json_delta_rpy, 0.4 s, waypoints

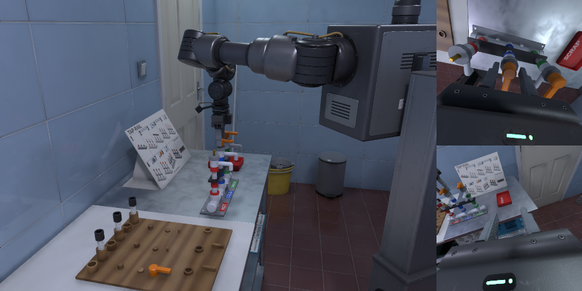R 605 -215 294, 66 67 -35, 71 -70 0, 48. L 568 301 243, 0 0 -100, 83 -56 0, 42. Camera -646 788 682, 88 -35 -33, -37 -93 -1

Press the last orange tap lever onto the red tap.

{"right": {"position": {"x": -0.1, "y": -0.1, "z": 0.2}}, "left": {"position": {"x": -0.7, "y": 1.2, "z": 18.8}, "rotation": {"roll": 0.0, "pitch": 0.1, "yaw": -0.1}}}
